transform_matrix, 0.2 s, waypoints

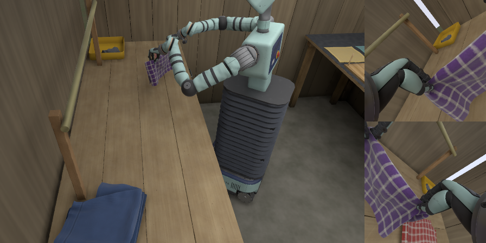R 600 32 1024, 26 0 -96, 94 21 26, 0, tips 14 29 105, 18 41 105, 4 41 105. L 600 230 1022, 25 -1 -97, -97 -4 -25, 0, tips 12 -26 104, 18 -38 104, 3 -38 105. Base. Camera -267 1543 1893, 33 -68 -66, -88 -47 4
right matrix: -0.203 0.943 0.263 0.600 0.978 0.210 0.002 0.032 -0.053 0.257 -0.965 1.024; gripper: 0.000; thumb: 0.014 0.029 0.105; index: 0.018 0.041 0.105; middle: 0.004 0.041 0.105
left matrix: 0.032 -0.967 0.252 0.600 -0.999 -0.036 -0.011 0.230 0.020 -0.251 -0.968 1.022; gripper: 0.000; thumb: 0.012 -0.026 0.104; index: 0.018 -0.038 0.104; middle: 0.003 -0.038 0.105
base: 0.000 0.000 0.000

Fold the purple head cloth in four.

right matrix: -0.201 0.944 0.261 0.601 0.978 0.208 0.002 0.031 -0.053 0.256 -0.965 1.024; thumb: 0.018 0.067 0.083; index: 0.014 0.015 0.089; middle: 0.004 0.028 0.097
left matrix: 0.030 -0.968 0.249 0.601 -0.999 -0.033 -0.008 0.230 0.016 -0.248 -0.969 1.021; thumb: 0.018 -0.065 0.083; index: 0.014 -0.015 0.089; middle: 0.006 -0.025 0.096
base: 0.020 -0.056 0.097
